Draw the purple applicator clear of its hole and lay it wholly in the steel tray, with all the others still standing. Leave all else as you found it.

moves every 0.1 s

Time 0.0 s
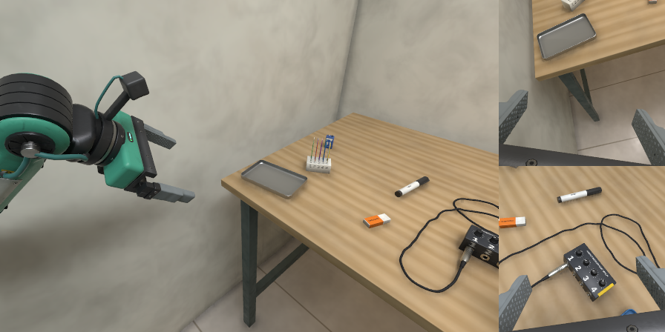C533 R620569323497566575595477523110e659589218 L471565348553566553540536416110e371589314

R500499499 L500499499500500500487
L504499503
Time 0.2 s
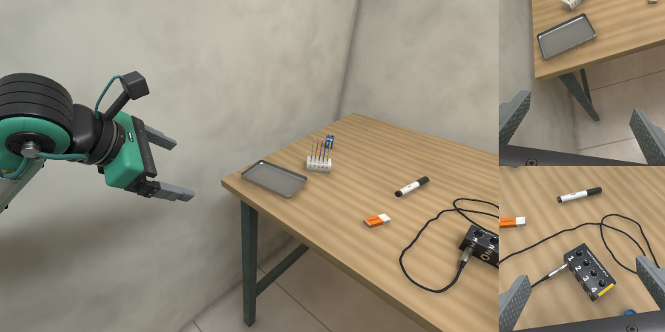C533 R620569323497566575595477523110e659589218 L471565348553566553540536416105e371589314

L512500508499499499480
L522501515497499498500
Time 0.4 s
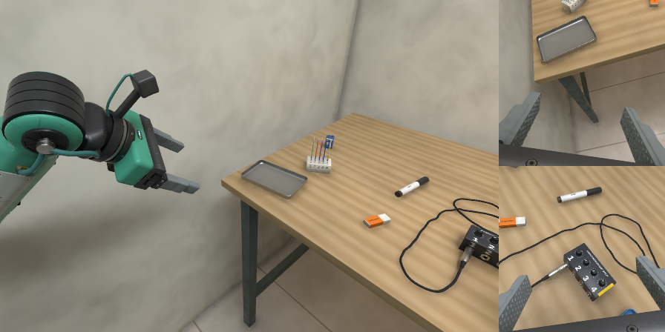C533 R621569323498566575595477523110e659589218 L475566350553567553541535415085e374589317

L531501523496499498487
L537502528495498498500
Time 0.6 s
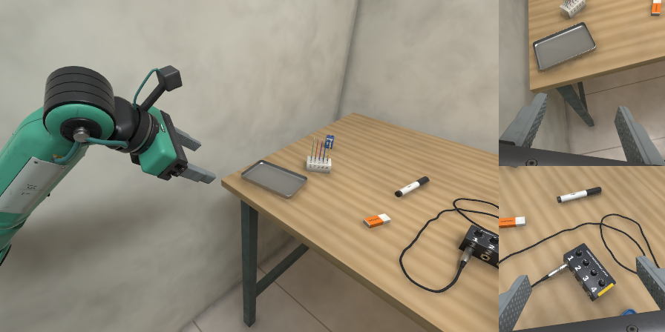C533 R621569323498566575595477523110e659589218 L482566356553568550542531414072e381590323

R499499499 L539502530495498497487
L538503531496498497500
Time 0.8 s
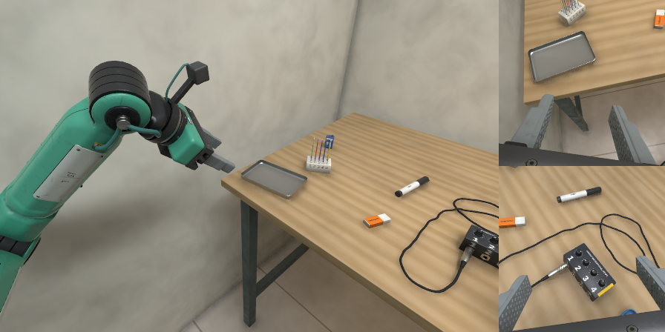C533 R620569323498566575595477523110e658589218 L491567363554569549543527414059e390591329

L537503532496498497488
L537504533495498497500
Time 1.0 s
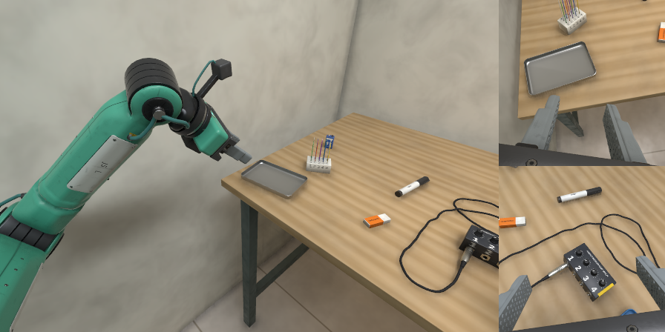C533 R620569323498566575595477523110e658589218 L499568370554570547545523414047e398591333

L537504533495497496487
L536505534496497496500
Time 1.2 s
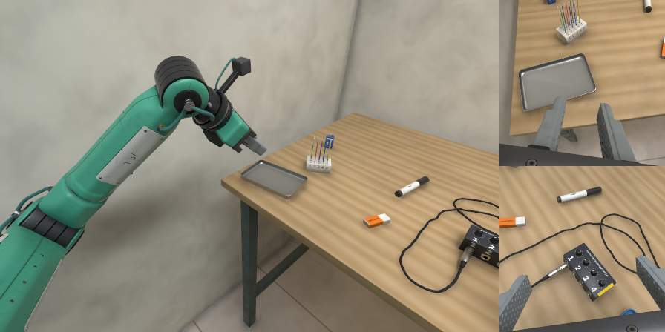C533 R620569323498566575595477523110e658589217 L506569376555570545547519414034e406591336

L535505535496498497487
L534506536495498497500
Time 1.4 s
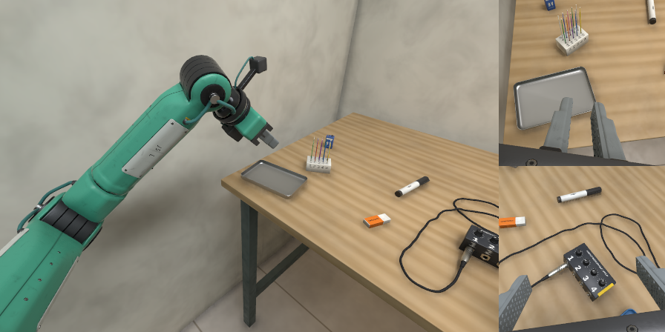C533 R620569323498566575595477523110e658589217 L516571385556571543549514414021e414591339

L533506537495498497489e538499509
L532507537496498497500
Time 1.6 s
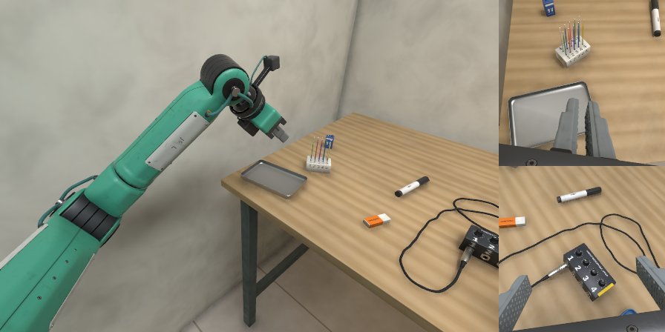C533 R620569323498566575595477523110e658589217 L523573393556572541550510414009e422590341

L532508538496498496500
L530507537496497496500
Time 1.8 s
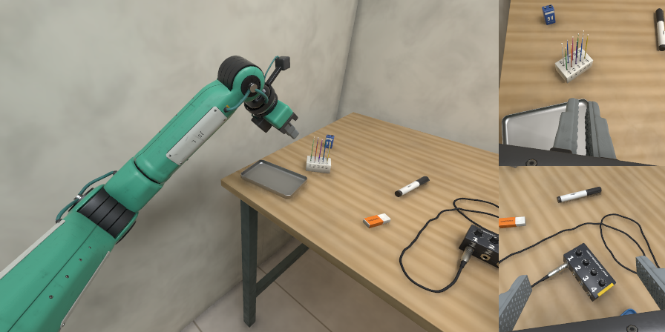C533 R620569323498566575595477523110e658589217 L531575402557572539552505415009e430589342

L527506534496497497500
L521505527497498498500
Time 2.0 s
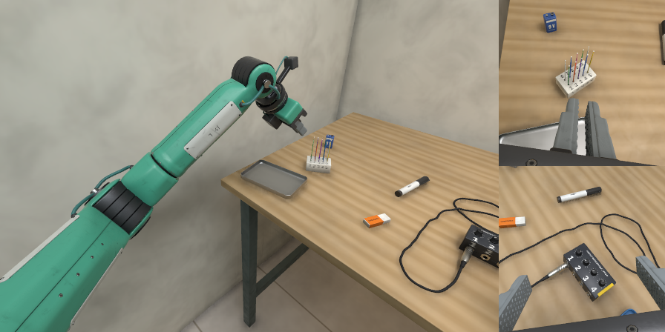C533 R620569322498566575595477523110e658589217 L535576407558572538553503415009e437587343

L513504519498499498500
L506502511
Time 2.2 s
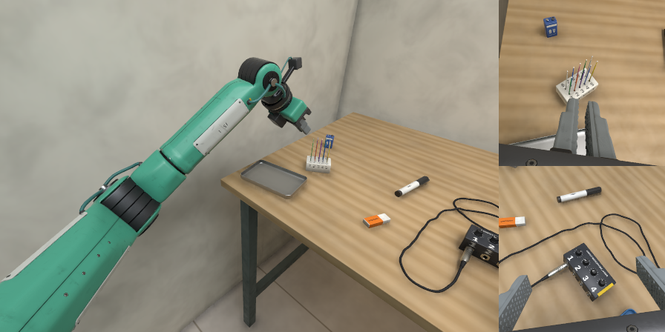C533 R620569322497566575595477523110e658589217 L539577412558573537554500416009e441585344

L501499504
hold
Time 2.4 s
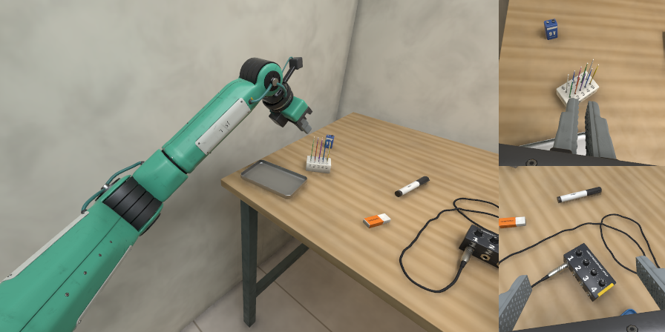C533 R620569322497566575595477523110e658589217 L540577413558572537554500416009e442585344

hold
hold
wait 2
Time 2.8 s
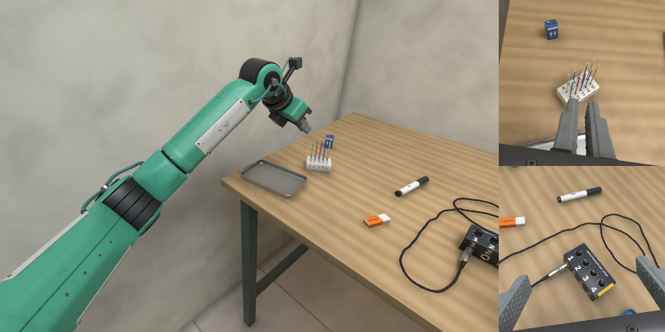C533 R620569322497566575595477523110e658589217 L539577413558572537554500416009e442585344

L497498499
hold
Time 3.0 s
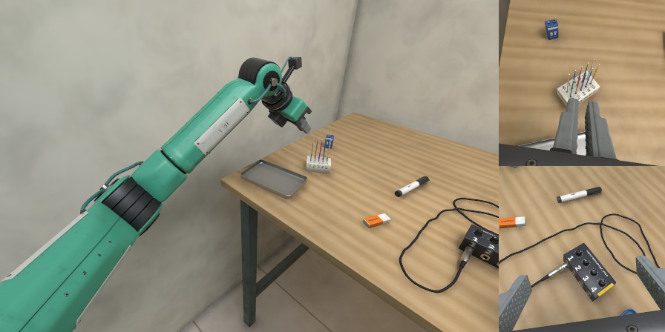C533 R620569322497566575595477523110e658589217 L539577413558572537554500416009e442585344

hold
hold
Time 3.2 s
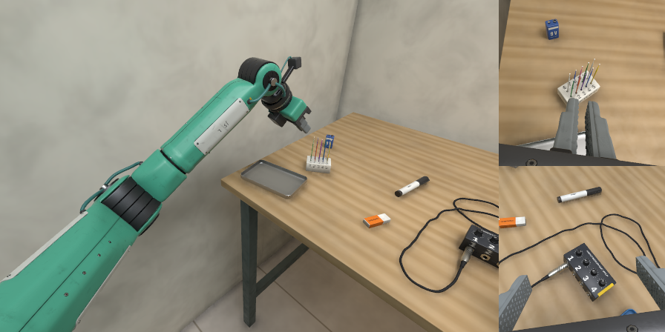C533 R620569322497566575595477523110e658589217 L539577413558572537554500416009e442585344

L505500502
L511502505
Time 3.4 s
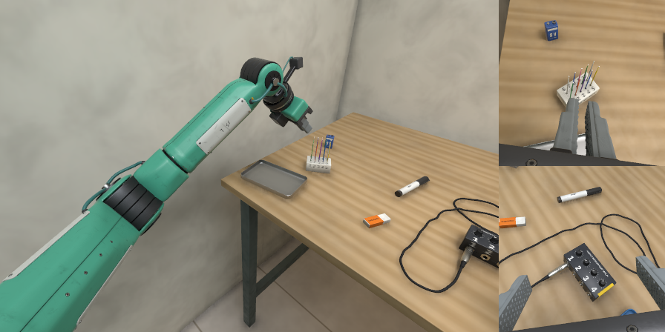C533 R620569322497566575595477523110e658589217 L541577414558572537554500416009e443584344

L518505509
L522508512500500499500
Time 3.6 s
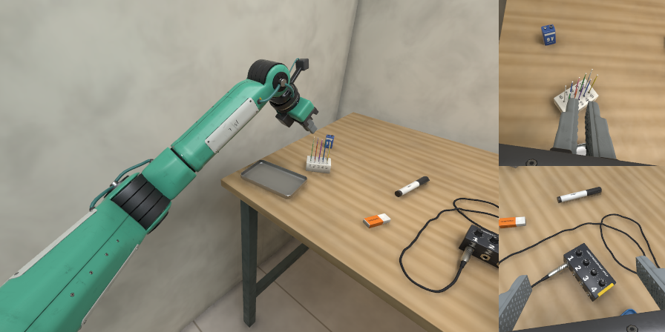C533 R620569322497566575595477523110e658589217 L545579416558572537554500416009e447583344

L524510513500501499500
L523511512
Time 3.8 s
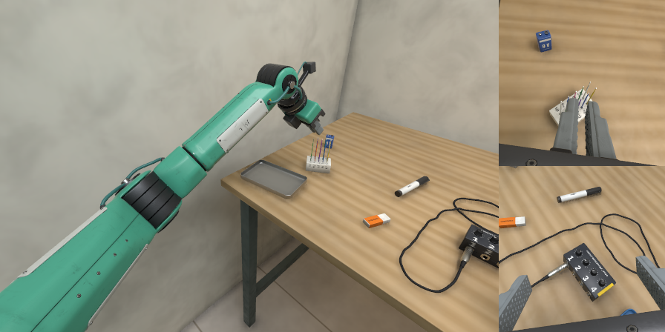C533 R620569322497566575595477523110e658589217 L551582419559572536553500415009e452582344

L518511509
L512511506
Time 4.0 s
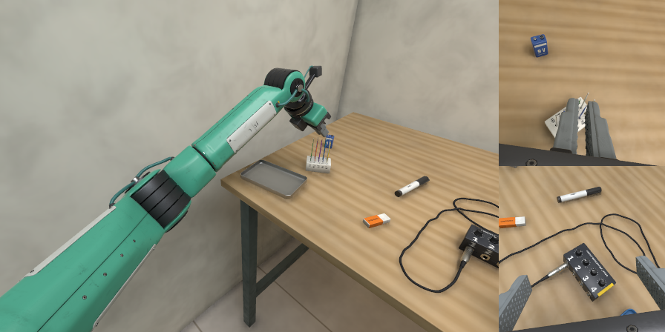C533 R620569322497566575595477523110e658589217 L554584421559572536553500415009e456581343

L505509503
L501507501
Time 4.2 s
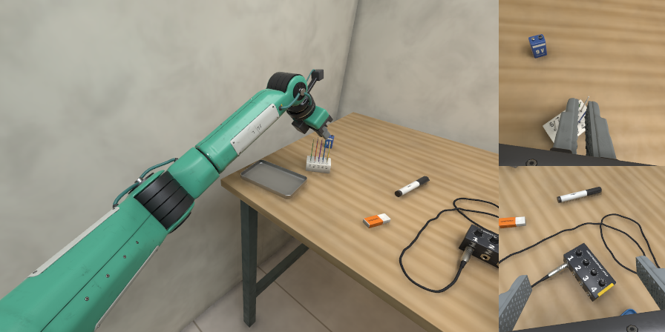C533 R620569322497566575595477523110e658589217 L556586421559572537553500415009e458581343

L499505500
L499504499
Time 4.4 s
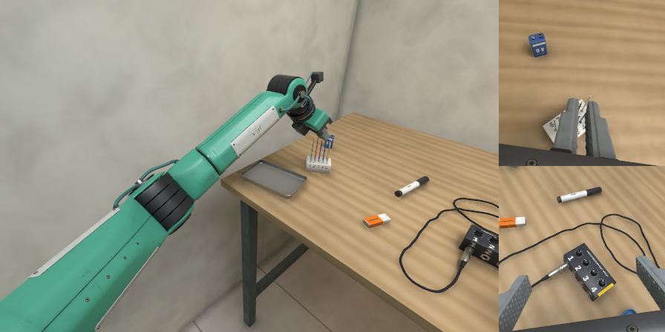C533 R620569322497566575595477523110e658589217 L556587422559572537553500415009e458582343

L499502499
L499500499
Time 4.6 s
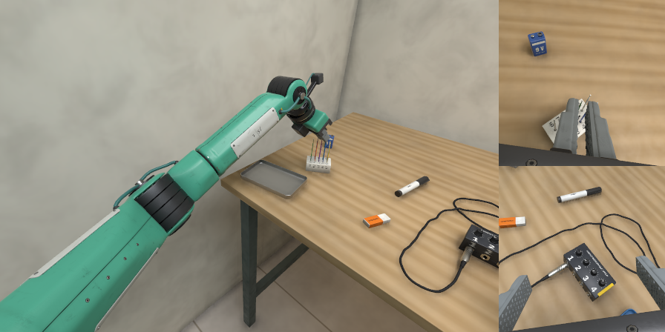C533 R620569322497566575595477523110e658589217 L556588422559572537553500415009e458582343

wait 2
L499499499500500500497
hold
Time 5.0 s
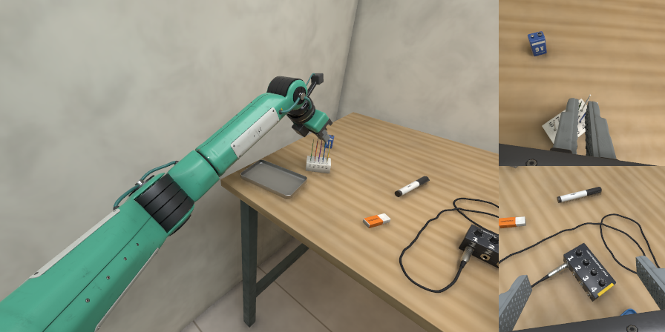C533 R620569322497566575595477523110e658589217 L556588422559572537553500415004e458583343

hold
L498499499500500500497
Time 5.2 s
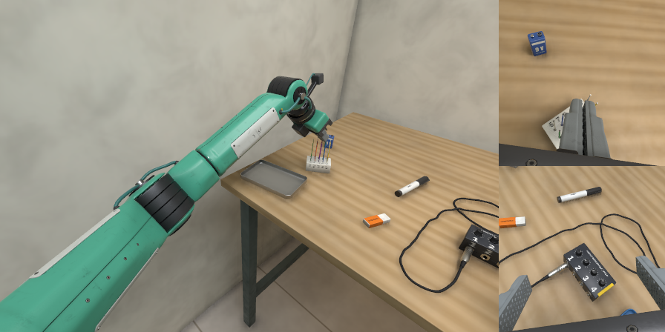C533 R620569322497566575595477523110e658589217 L556588422559572537553500415002e458582343

hold
hold
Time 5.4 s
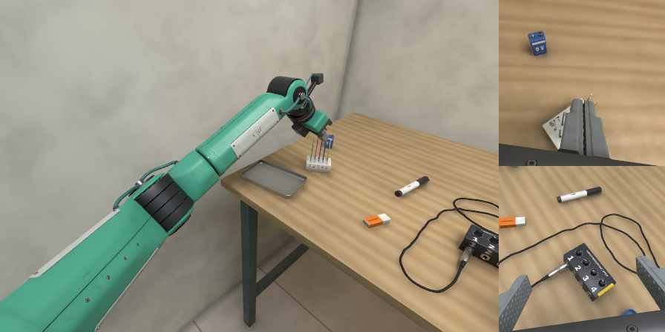C533 R620569322497566575595477523110e658589217 L556588422559572537553500415000e458582343

L499494499
L499487499
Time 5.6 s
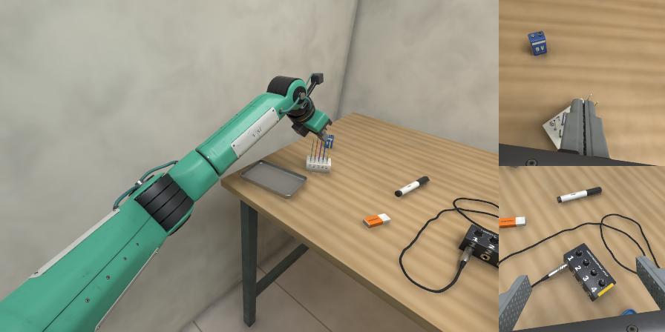C533 R620569322497566575595477523110e658589217 L556588422559572537553500415000e458582343

R499499499 L499481499500501500500
L499479499500503500500e508488500
